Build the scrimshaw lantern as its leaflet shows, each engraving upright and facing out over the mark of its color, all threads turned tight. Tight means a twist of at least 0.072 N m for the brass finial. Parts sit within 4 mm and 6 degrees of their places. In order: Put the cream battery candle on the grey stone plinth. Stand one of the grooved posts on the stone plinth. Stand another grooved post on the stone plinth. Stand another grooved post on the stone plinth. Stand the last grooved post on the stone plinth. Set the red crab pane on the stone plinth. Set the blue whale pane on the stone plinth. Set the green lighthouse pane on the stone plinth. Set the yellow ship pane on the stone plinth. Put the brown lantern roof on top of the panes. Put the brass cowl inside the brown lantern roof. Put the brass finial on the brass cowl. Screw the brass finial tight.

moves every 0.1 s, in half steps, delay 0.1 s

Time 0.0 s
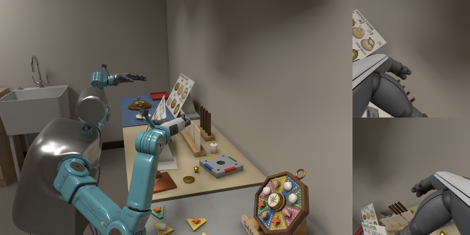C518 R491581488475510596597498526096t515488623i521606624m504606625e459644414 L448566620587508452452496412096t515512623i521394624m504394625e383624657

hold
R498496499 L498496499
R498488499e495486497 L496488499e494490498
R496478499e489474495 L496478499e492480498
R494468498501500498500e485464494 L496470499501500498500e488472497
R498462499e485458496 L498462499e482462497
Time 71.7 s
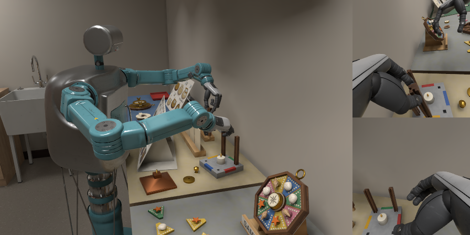C518 R536599496491571570599501512052t516513624i521580625m504580625e451573427 L538597558474592472427500568002t515464623i518439625m506456567e491571644

L517548391498532498500e536514388
L525556399498530500500
L526556411500526500500
L520552425500522498500
L514542451500512498500
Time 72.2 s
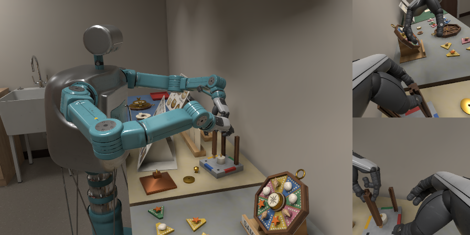C518 R536599496491571570599501512052t516513624i521580625m504580625e451573427 L542611528466592482452499588002t515464623i518439625m506456567e499575607

L507534478500504498500
L504520494
L502508500
hold
hold
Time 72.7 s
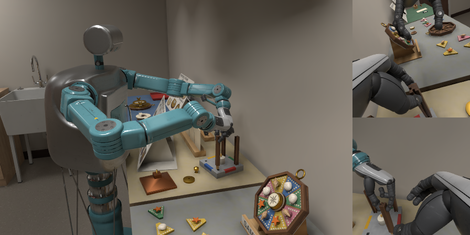C518 R536599496491571570599501512052t516513624i521580625m504580625e451573427 L543617523466593483456500590002t515464623i518439625m506456567e499577602

L500502502500492498500
L500504502502484498500
L500506502502482498500
L502504502502482498500
hold
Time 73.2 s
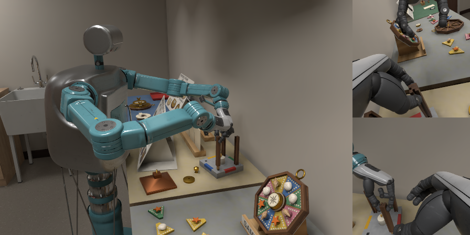C518 R536599496491571570599501512052t516513624i521580625m504580625e451573427 L543618523469593481447500585002t515464623i518439625m506456567e499578607

hold
L500500500
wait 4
L500504500
L498508500
L498512498
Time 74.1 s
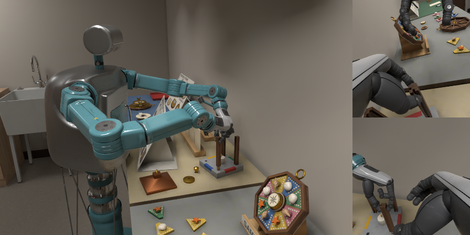C518 R536599496491571570599501512052t516513624i521580625m504580625e451573427 L543618523470593480444500583002t515464623i518439625m506456567e499578608

L500512500
L500510500
L500510500
L500510500
L500510500
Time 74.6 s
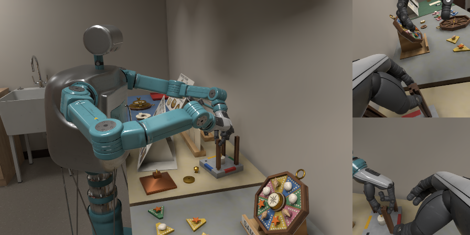C518 R536599496491571570599501512052t516513624i521580625m504580625e451573427 L543622523470593480444500583002t515464623i518439625m506456567e498580608

L500510500
L500510500
L500506500
hold
L500500500
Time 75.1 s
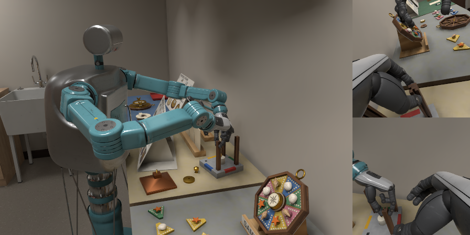C518 R536599496491571570599501512052t516513624i521580625m504580625e451573427 L543623523470593480444500583001t515464623i518439625m506456567e498581607

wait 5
Lt503487495i501513495
Lt500497499i500503499
Lt500501500i500499500
Lt500501500i500499500
Lt500502500i500499500
Lt500502500i500498500
Lt500504500i500496500
hold
Lt500505500i498498500m500501504
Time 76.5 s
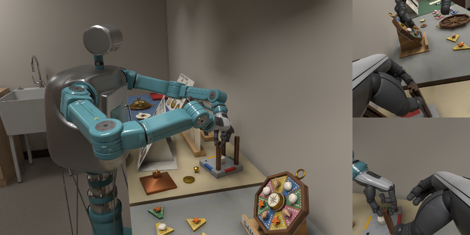C518 R536599496491571570599501512052t516513624i521580625m504580625e451573427 L543623523470593480444500583010t515469624i518434625m506456567e498581607

Lm500501505
Lt500503500i497499500m500500505
Lm500500502
Lt500502501m500500502
Lm500500502
hold
L500496500t501504500i500496500
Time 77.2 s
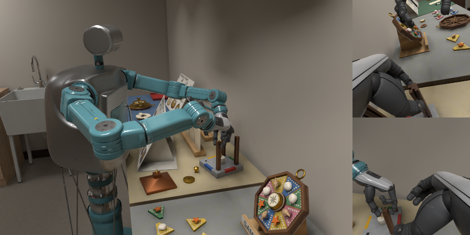C518 R536599496491571570599501512052t516513624i521580625m504580625e451573427 L543623523470593480444500583015t515474624i515432625m506457573e498581607

L506480504
L509464516500498500500
L506456544502492496500t500501500i500499500
L500458572506484492500
L489466599509478490500
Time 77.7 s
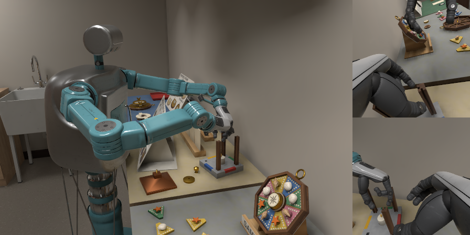C518 R536599496491571570599501512052t516513624i521580625m504580625e451573427 L545615532475595480439500579021t515478624i515428625m506456574e498577617

L480476611511474487500
L476486615513474487500e466478616
L474490617513474489500
L474492617514472491500
L476494617514472491500
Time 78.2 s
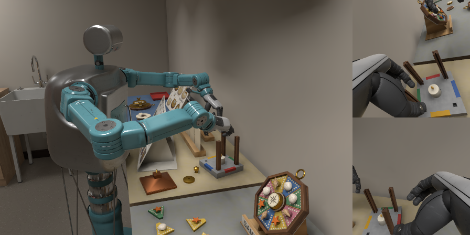C518 R536599496491571570599501512052t516513624i521580625m504580625e451573427 L540611560489598486423500564021t515478624i515428625m506456574e492573642

L480496619514472493500
L482496619512470495500
L486498619508468498500
L492498619506468500500
L496498620504468500500e431480556
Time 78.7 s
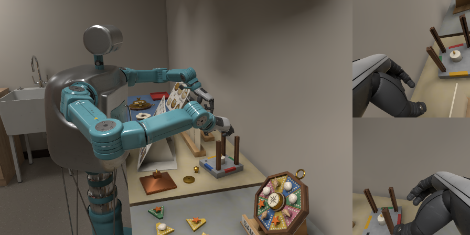C518 R536599496491571570599501512052t516513624i521580625m504580625e451573427 L536609595498600494407500537021t515478624i515428625m506456574e472569667

L498500620500468502500e430476550
L502502622496466502500
L506502622494464502500
L508502622492464500500
L508504620492466500500
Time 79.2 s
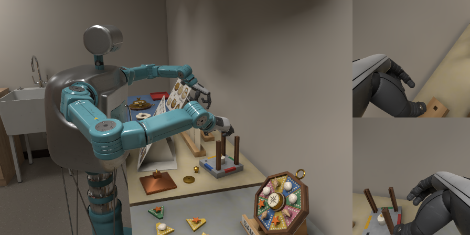C518 R536599496491571570599501512052t516513624i521580625m504580625e451573427 L536610625499599490400500509021t515478624i515428625m506456574e457565677

L508502616492466500500
L507502602492470498500
L504502578494478498500
L503502552496484500500
L501500524
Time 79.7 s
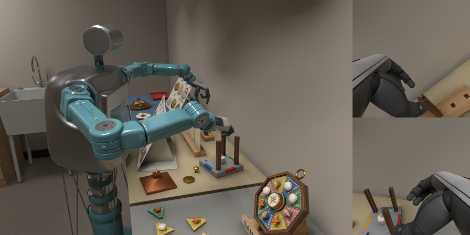C518 R536599496491571570599501512052t516513624i521580625m504580625e451573427 L538610651503598483401500483021t515478624i515428625m506456574e445562681

hold
hold
L502516496
L504532494502502500500
L504544492
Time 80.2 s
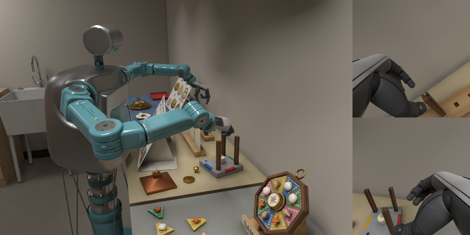C518 R536599496491571570599501512052t516513624i521580625m504580625e451573427 L539613652503599483402499481021t515478624i515428625m506456574e445562681

L504548492500502498500
L502546492
L500536494
L500522496
hold
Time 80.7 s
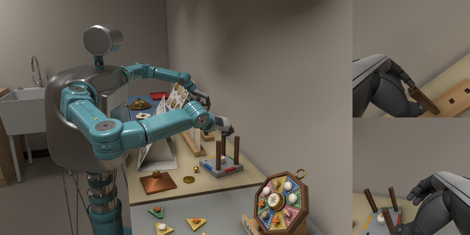C518 R536599496491571570599501512052t516513624i521580625m504580625e451573427 L539623650503598483402500482021t515478624i515428625m506456574e446564681

hold
hold
Lt500495500i500504500
hold
Lt500495500i500504500
Lt500496500i500504500
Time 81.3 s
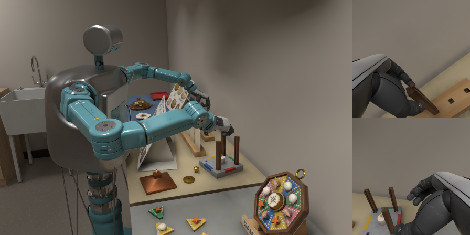C518 R536599496491571570599501512052t516513624i521580625m504580625e451573427 L539624650503598483402500482014t515473624i516432625m506456574e446564681

Lt500496500i500504500
Lt500496500i500504500
Lt500496500i500504500
Lt500496500i500504500
Lt500496500i500505500
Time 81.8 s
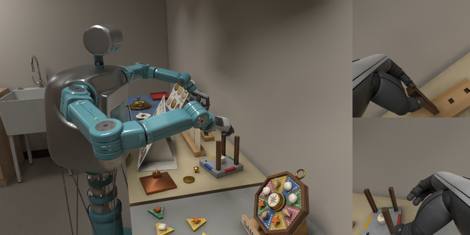C518 R536599496491571570599501512052t516513624i521580625m504580625e451573427 L539624650503598483402500482006t516468624i516438625m506456574e446564681

Lt499496500i500505500
Lt500496499i501504499
Lt501487495i502512495m500500498
Lt502479491i503520491m500500497
Lt502477491i503521491m500500497
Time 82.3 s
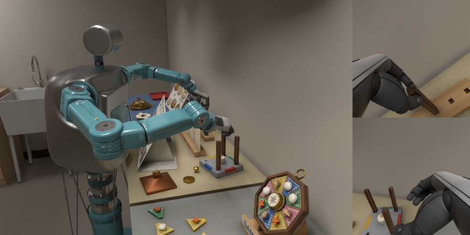C518 R536599496491571570599501512052t516513624i521580625m504580625e451573427 L539624650503598483402500482002t515465624i516440625m506456572e446564681

Lm500500497
Lm500500497
Lm500500497
Lm500500497
hold
Lt504478491m500500498
hold
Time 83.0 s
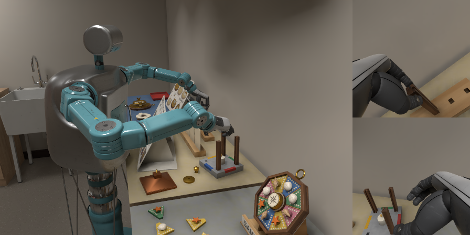C518 R536599496491571570599501512052t516513624i521580625m504580625e451573427 L539624650503598483402500482002t515465624i516440625m506456567e446564681

hold
hold
Lt502479492
hold
hold
hold
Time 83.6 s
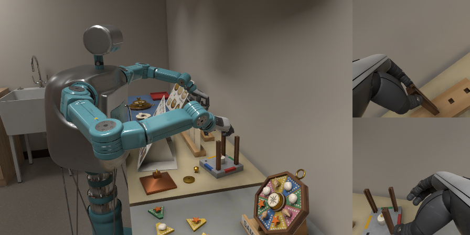C518 R536599496491571570599501512052t516513624i521580625m504580625e451573427 L539624650503598483402500482002t516465624i516440625m506456566e446564681

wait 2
L500484500
L498470498
L501462486500498500500
L506462470
L515472435500496500500
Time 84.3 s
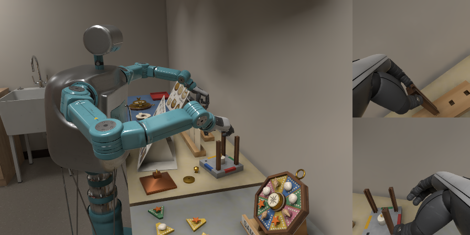C518 R536599496491571570599501512052t516513624i521580625m504580625e451573427 L539619649504598483402500482002t516465624i516440625m506456566e446563681

L521482405500492500500
L524488387500490500500e578518466
L524492383500492500500e582516460
L521494393500492500500
L515498407500492500500
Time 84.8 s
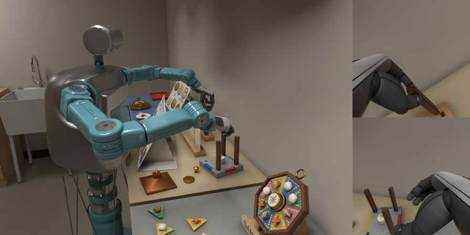C518 R536599496491571570599501512052t516513624i521580625m504580625e451573427 L545613621504598483403500475002t516465624i516440625m506456566e466568672

L509498433
L504498458500498500500
L501498482
hold
L500502500
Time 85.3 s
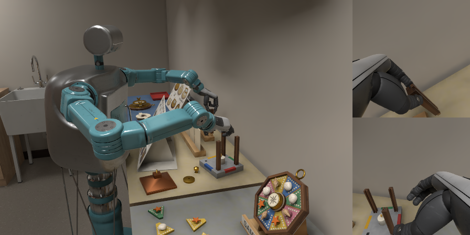C518 R536599496491571570599501512052t516513624i521580625m504580625e451573427 L546613609505599484404500471002t516465624i516440625m506456566e473570666

hold
hold
hold
L499498482500498500500
L500498462500496500500
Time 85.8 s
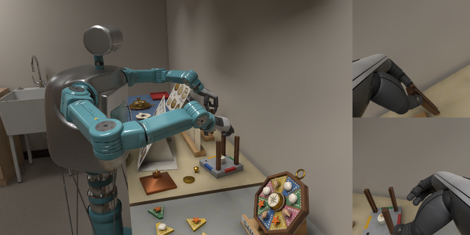C518 R536599496491571570599501512052t516513624i521580625m504580625e451573427 L546613607505598483404500471002t516465624i516440625m506456566e474570665

L501498440500496500500
L498498424500494500500
L491498404500492500500e557506435
L484500387500492500500e562506419
L476498379500492500500e560508409
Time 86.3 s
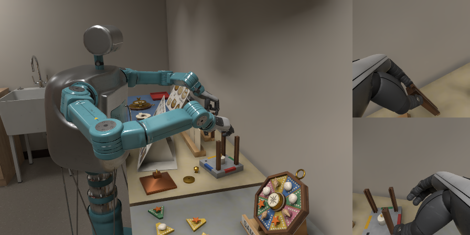C518 R536598496491571570599501512052t516513624i521580625m504580625e451573427 L545613588506598484406500466002t516465624i516440625m506456566e483572655

L468500381500490500500e553510401
L462502384500490500500e547510396
L460504386500492500500e539510394
L463508396500492500500e527510399
L470510411500494500500
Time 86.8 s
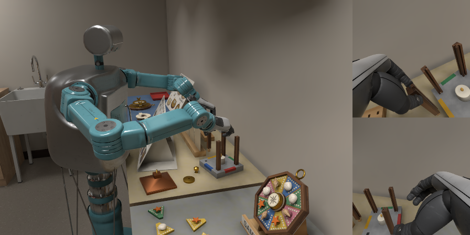C518 R536599496491571570599501512052t516513624i521580625m504580625e451573427 L536613557507598484409500458002t516465624i516440625m506456566e497575629

L477518439500496500500
L486522465
L495514484
L498506496500500500500
hold
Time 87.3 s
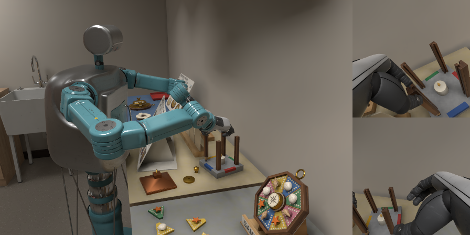C518 R536599496491571570599501512052t516513624i521580625m504580625e451573427 L531617545508599485411500455002t516465624i516440625m506456566e499578614

hold
hold
L502502502
L500508502
L500510502
L500510502
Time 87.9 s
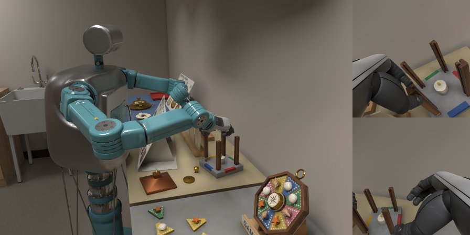C518 R536599496491571570599501512052t516513624i521580625m504580625e451573427 L531618545508599485411500455002t516465624i516440625m506456566e498579614

L500510500
L500512500
L500512500
L500512500
L500510500
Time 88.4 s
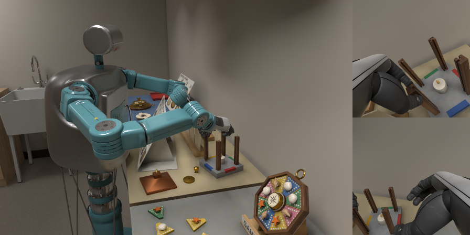C518 R536599496491571570599501512052t516513624i521580625m504580625e451573427 L532622546508599485411500455002t516465624i516440625m506456566e498580614

L500510500
L500510500
L500510500
hold
L500500500
hold
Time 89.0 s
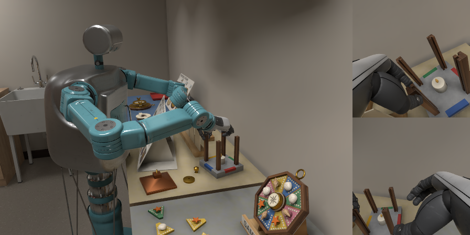C518 R536598496491571570599500512052t516513624i521580625m504580625e451573427 L532623546508598485411500455002t516465624i516440625m506456566e498581614

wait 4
Lt502486495i502514495
Lt500497499i500503499
Lt500501500i500499500
Lt500501500i500499500
Lt500502500i500498500
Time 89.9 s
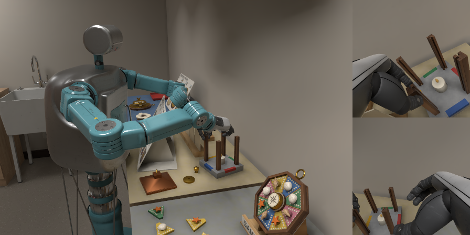C518 R536599496491571570599501512052t516513624i521580625m504580625e451573427 L532623546508599485411500455005t516467624i516438625m506456566e498581614

Lt500502500i500498500
Lt500507500i500494500m500500502
hold
Lt499504500m500500502
Lm500500502
Lm500500502
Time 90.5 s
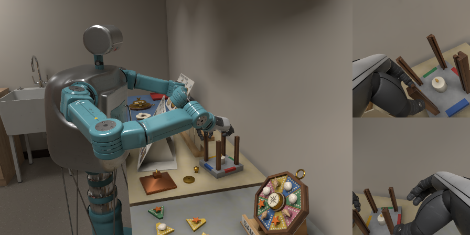C518 R536599496491571570599501512052t516513624i521580625m504580625e451573427 L532623546508599485411500455015t515474624i516432625m506456569e498581614

Lm500500502
Lm500500502
Lm500500502
Lm500500502
L500494502m500500502
L498480504m500500502
L499464514498502500500m500500502
L506454540492512498500
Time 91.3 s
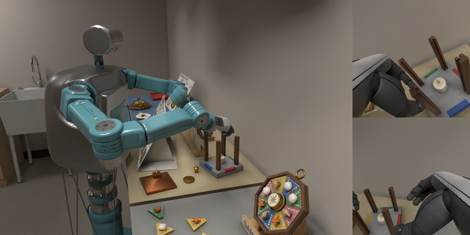C518 R536599496491571570599501512052t516513624i521580625m504580625e451573427 L531620546508598484410500456015t515474624i516432625m506456573e498581615

L517456569486522499500
L529472595478534499500
L534488610472542501500e430490666
L534500618470544501500e410488657
L528506619470544503500e402486631
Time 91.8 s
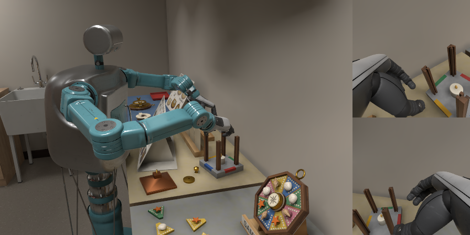C518 R536599496491571570599501512052t516513624i521580625m504580625e451573427 L538613568501594466402495482015t515474624i516432625m506456574e490577644

L518514617470544505500
L508520616470544507500
L500524614473540511500
L494528610473538513500
L483532609475540513500
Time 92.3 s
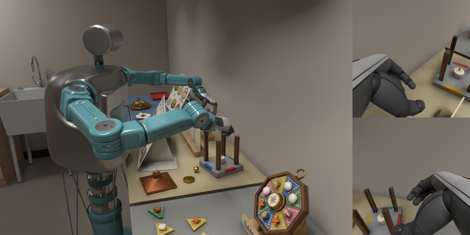C518 R536599496491571570599501512052t516513624i521580625m504580625e451573427 L539618601474580446405487527015t515474624i516432625m506456574e466575670

L473536607477542515500
L469536600479540515500
L468534588481536515500
L473528567487528515500
L482518543493520510500
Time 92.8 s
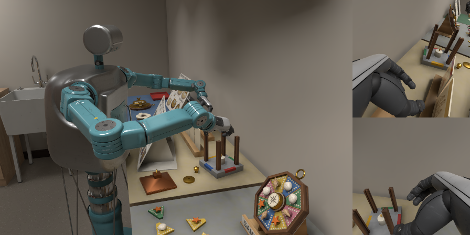C518 R536599496491571570599501512052t516513624i521580625m504580625e451573427 L531626626447565445420483558015t515474624i516432625m506456574e468581667

L491508518496510506500
L496504504
hold
hold
R499496520492500498500t499505500i500497500m500497500
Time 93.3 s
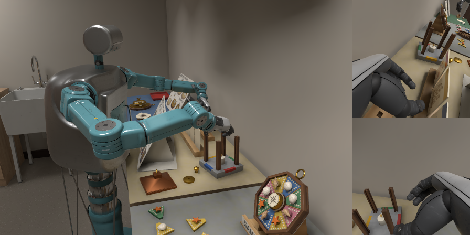C518 R536599496491571570599501512052t516513624i521580625m504580625e451573427 L529627629443562446423483561015t515474624i516432625m506456574e470582665

R496492544484500499500t499510500i500491500m500491500
R492488573474498497500t500513500i500488500m500488500
R489488595468496496500t500511500i500489500m500489500
R488492611468496496500t501504499i500497499m501499500
R488498619472496495500t500499500i500498500m500499500
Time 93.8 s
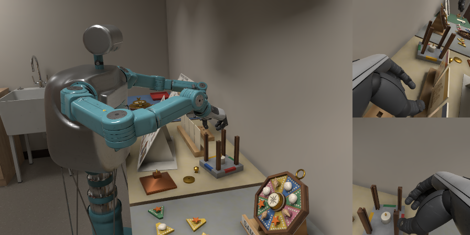C518 R534597516492585552599501514026t515527624i521567625m504568625e462565436 L529627628443562446423482561015t515474624i516432625m506456574e470582665

R488508619480496497500t500500499i500499500
R486518617490496499500t500508498i500494499m500496499
R486528613500496500500t500501500i500499500m500498500
R487538609510496501500t500501500i500499500
R489548603520496503500t500506499i499495499m500498500
